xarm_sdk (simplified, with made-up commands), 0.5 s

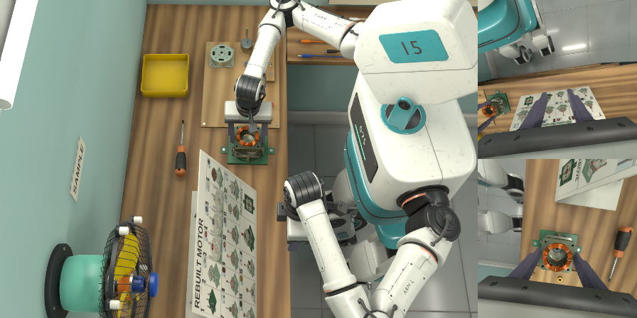R 385 -217 74, 0 0 -100, 99 -16 0, 80. L 339 176 283, 0 0 -100, 16 99 0, 51. Base. Camera 526 628 1578, -6 -46 -89, -99 14 -1
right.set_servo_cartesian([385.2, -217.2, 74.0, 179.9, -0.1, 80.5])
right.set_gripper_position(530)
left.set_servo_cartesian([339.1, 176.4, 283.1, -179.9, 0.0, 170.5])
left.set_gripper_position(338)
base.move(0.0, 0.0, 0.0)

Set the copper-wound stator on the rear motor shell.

right.set_servo_cartesian([384.3, -217.1, 50.2, 179.9, -0.1, 80.6])
right.set_gripper_position(451)
left.set_servo_cartesian([338.9, 176.6, 283.1, -179.9, 0.0, 170.5])
base.move(-0.1, 0.0, 0.0)
